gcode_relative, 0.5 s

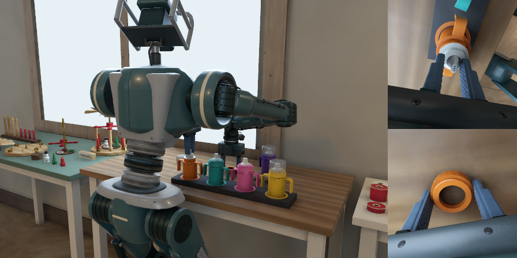R 454 -75 15, 0 0 -100, 11 -99 0, 57. L 255 14 134, 1 -1 -100, -100 -2 -1, 23. Base. Camera -850 -695 483, 83 52 -19, 53 -85 0

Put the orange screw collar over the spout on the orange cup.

T1 G91 G1 X-27.8 Y12.2 Z69.8 A0.1 B-0.1 C12.9 S52.0
T2 G91 G1 X2.3 Y17.8 Z-9.3 A-17.4 B-0.7 C-0.3 S23.5
